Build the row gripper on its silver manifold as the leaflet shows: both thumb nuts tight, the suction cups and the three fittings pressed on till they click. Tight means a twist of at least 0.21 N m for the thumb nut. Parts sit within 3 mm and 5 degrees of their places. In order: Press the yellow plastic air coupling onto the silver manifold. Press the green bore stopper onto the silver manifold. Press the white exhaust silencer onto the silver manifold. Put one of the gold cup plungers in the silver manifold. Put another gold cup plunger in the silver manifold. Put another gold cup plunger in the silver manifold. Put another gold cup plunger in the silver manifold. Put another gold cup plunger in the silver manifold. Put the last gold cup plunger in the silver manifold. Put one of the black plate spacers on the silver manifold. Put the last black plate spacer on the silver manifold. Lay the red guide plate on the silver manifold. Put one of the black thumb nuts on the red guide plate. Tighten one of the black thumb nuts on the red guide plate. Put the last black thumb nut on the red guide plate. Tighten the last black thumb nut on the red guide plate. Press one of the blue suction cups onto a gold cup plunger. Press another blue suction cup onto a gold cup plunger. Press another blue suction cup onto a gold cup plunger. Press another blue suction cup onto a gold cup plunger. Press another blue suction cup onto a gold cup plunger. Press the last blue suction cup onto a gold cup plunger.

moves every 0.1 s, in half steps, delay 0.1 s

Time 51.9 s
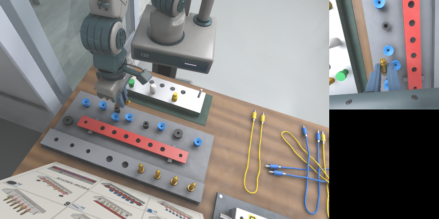C559 R484629332511599495467500406011e493520405

R539494565488498463500
R540494567488498463500
R539494565490496462500
R536494560490496462500
R534498552488498463500
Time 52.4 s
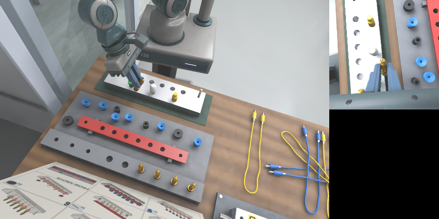C559 R494628350543589486469500405011e494516418

R529504548489498465500
R525510541491498468500
R518516527493498476500
R511516515496500484500
R506512506498500492500
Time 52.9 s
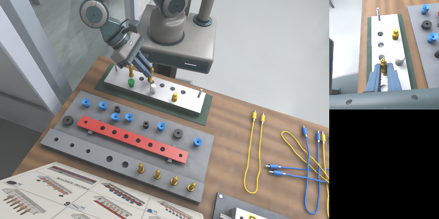C559 R501629361567572479471500404011e488517420

R501504502
hold
hold
R500502500
R500506500499500503500
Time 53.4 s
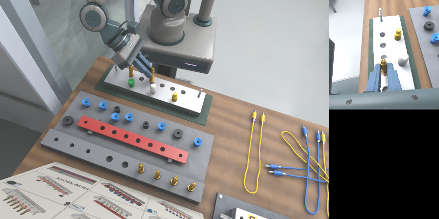C559 R502631362569569479471500404011e485518419

R500510500500498504500
R503512501
R500512500
R498512501
R500510500
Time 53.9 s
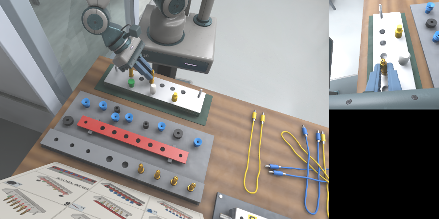C559 R502634362568570479471500404011e484519418

R500512500
R500512500
hold
hold
R500500500
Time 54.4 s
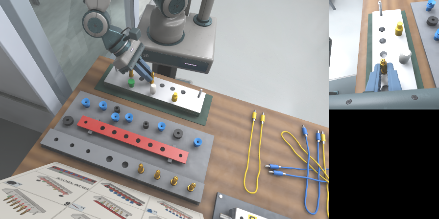C559 R502636362568570479471499404011e481520417

hold
hold
hold
R500500500500500500513
hold
hold
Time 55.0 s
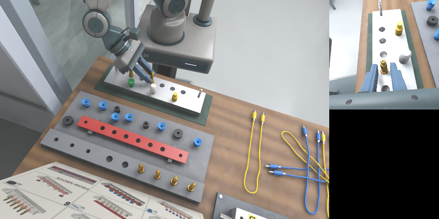C559 R502636362568570479471500404024e481520417

hold
R500494500
R500478500
R500460500
R499448498501502502500
R498446488501506506500
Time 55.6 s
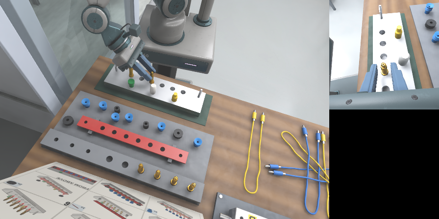C559 R502631362568570479471500404024e486518419

R496454465505514513500
R498468444509520520500
R497484426511524524500
R495496415511526524500
R495502406510526522500
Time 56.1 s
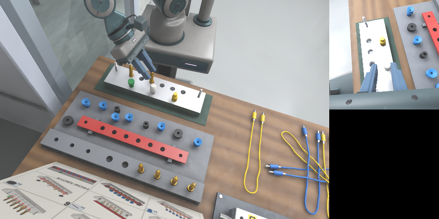C559 R501621351554580475458500409024e499514423

R495506402512526521500
R496506401515526522500
R496506401515526522500
R497506403515526522500
R496506403516528521500
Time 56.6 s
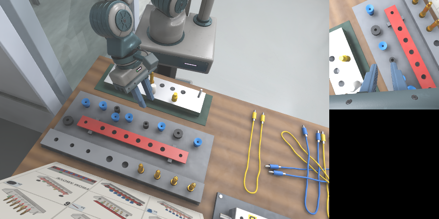C559 R500622326532592476438501421024e495517411

R496504403518528520500
R497504405520526519500
R496506408520526519500
R495506415519526517500
R497508430518524515500
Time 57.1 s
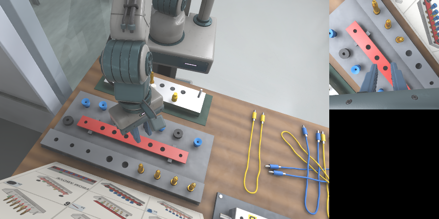C559 R499623300511599487421500438024e497528387

R499510445516520512500
R501514461511514507500
R499516473507508505500
R498510488
hold
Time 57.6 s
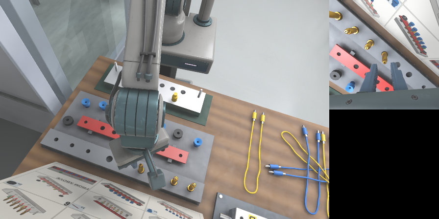C559 R499626287500600499412500452024e501540371

hold
hold
R503514501
R504526500500502500500
R503536501
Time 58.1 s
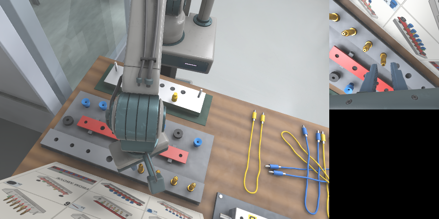C559 R499628286500600500412500452024e502541370

R500536500
R500532500
R500526500
R500516500
hold
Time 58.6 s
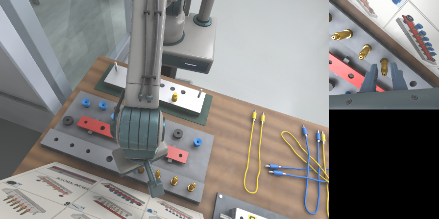C559 R500636286500600500412500453024e501543368

hold
R500500500500500500476
hold
hold
hold
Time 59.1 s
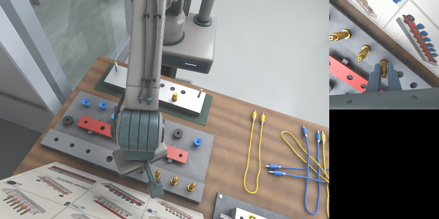C559 R500637286500600500412500453011e501544367

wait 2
R500480500
R500462504500504500500
R498452529500514500500
R494456559500522500500
R492470587500528500500
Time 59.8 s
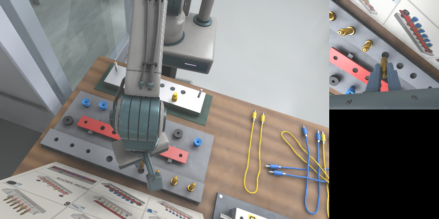C559 R499630290500600500409500459011e502540371

R491486602500530500500
R491496609500530500500
R490498612502530499500
R492498611502530499500
R492498611502528499500
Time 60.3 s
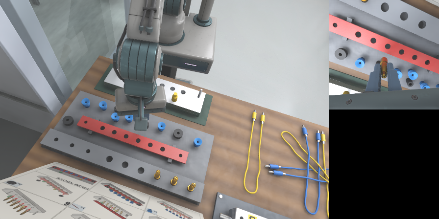C559 R497627317500600499401500485011e504524391

R492498611500528500500
R492498611500528500500
R492498611502528499500
R492500608502530499500
R492502599502530499500
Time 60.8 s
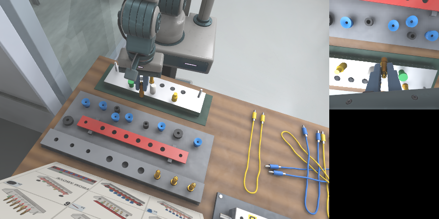C559 R495627347500600499401500511011e508515414

R494506586503528501500
R494512563503520501500
R498516540500512500500
R499512519
R499504505
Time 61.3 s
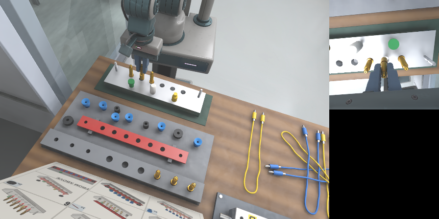C559 R494630364500600499404500529011e511512428

hold
hold
hold
R498504501
R498508501503500501500
R498510501
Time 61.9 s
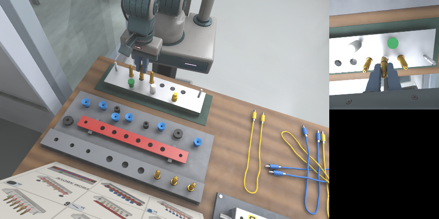C559 R493630364500600499404500529011e511512428

R499512498
R498512501
R498512501
R500510500
R500512500
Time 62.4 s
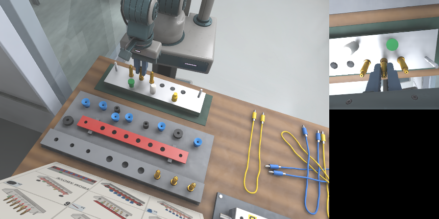C559 R493633364500600500404500529011e510513425

R500510500
hold
hold
R500500500
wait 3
R500500500500500500513
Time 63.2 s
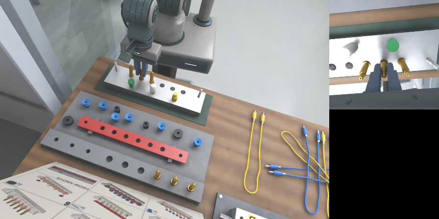C559 R493635365500600500404500529011e510513424

hold
hold
hold
R500492500
R500472500
R502454487
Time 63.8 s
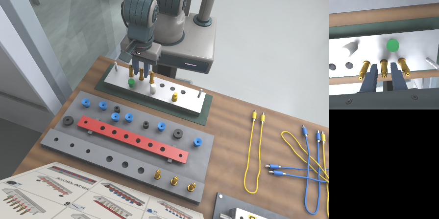C559 R493634364500600500404500529024e510513424

R508444458
R516450427502498499500
R522472405
R524492392500500500500
R523502388
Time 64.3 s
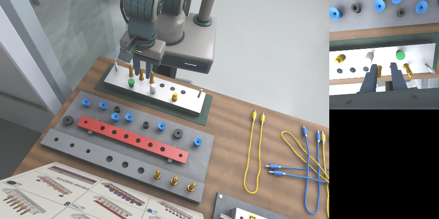C559 R496623351500600501404500529024e510513421

R523502388
R523504388
R523504388
R523504388
R523504388
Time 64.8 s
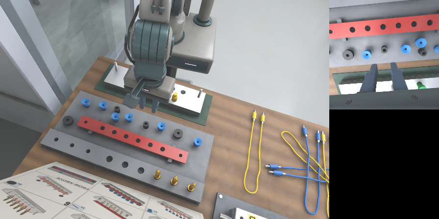C559 R502623321500600501404500529024e508521397

R523504388
R524504389
R523508395
R519512408
R512516436
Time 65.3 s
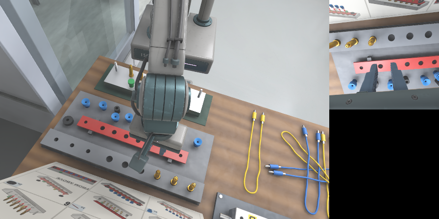C559 R509624292500600501404500529024e509536374

R507516464
R504510486
R501502497498500501500
hold
hold
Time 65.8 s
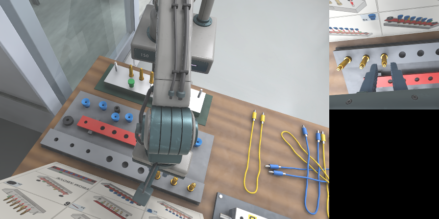C559 R511628283500600501404500529024e510543367

R500512500
R500524500497500499500
R500534500
R498534501
R498532501
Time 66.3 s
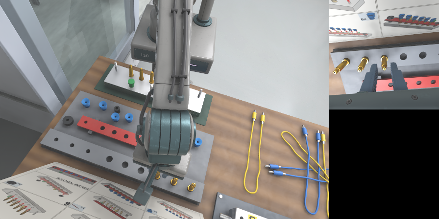C559 R511632283500600499404500529024e510544366

R500524500
R500514500
hold
hold
R500498500500500500476
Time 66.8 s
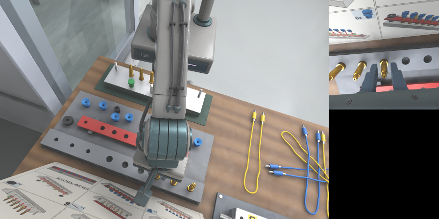C559 R511637283500600499404500529024e510545365

hold
R500500500
hold
hold
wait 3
R500480500
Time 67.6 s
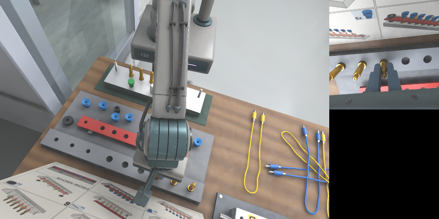C559 R511637283500600499404500529011e510545365

R499460507
R499446535
R499446567
R500458592
R501472607
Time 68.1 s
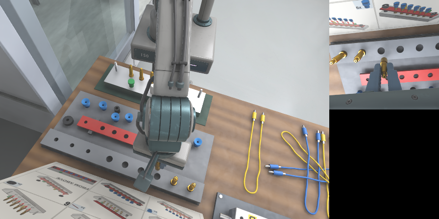C559 R511628289500600499404500529011e510537373

R502482612
R503484614
R501484615
R501484615
R503484614
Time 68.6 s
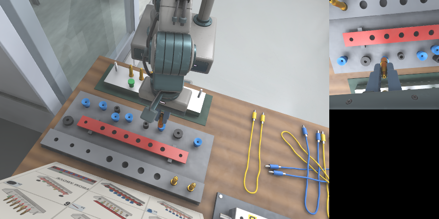C559 R511622319500600499404500529011e511521397

R503484614
R500486613
R499494611
R501522594
R502546572
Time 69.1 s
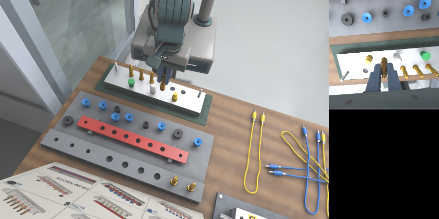C559 R511619349500600499404500529011e513513424

R500552541
R500542516
R499524503
hold
hold
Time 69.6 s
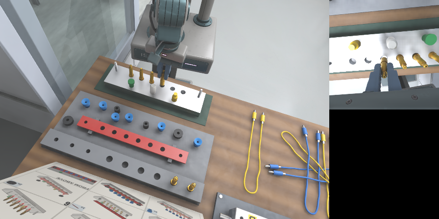C559 R511630359500600500404500529011e513513426

hold
R501500497
R501504497
R501510497
R500512500
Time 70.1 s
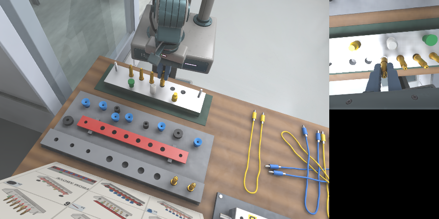C559 R511630359500600499404500529011e513513425

R500510500
R500512500
R500514500
R500512500
R500512500
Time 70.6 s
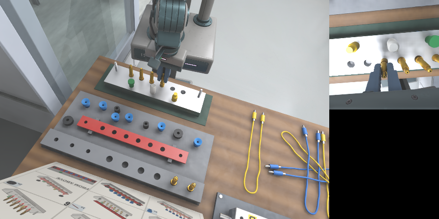C559 R512633359500600500404500529011e513513422

R499510498
hold
hold
R500502500500500500513
hold
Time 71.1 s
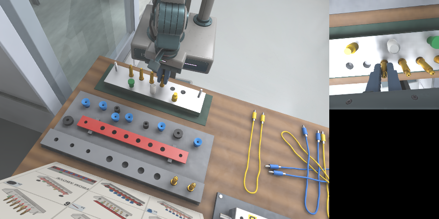C559 R512635359500600500404500529011e513513421

hold
hold
R500492500
R501472497
R502454487
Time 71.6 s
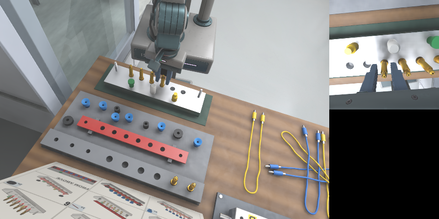C559 R512634358500600500404500529024e513513421

R506444462
R508450433
R512470408
R514490395
R513500389
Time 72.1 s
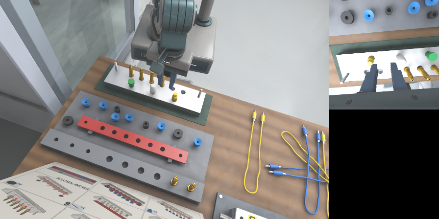C559 R514623343500600500404500529024e513514418

R513502389
R514502391
R516504390
R516504390
R513504389
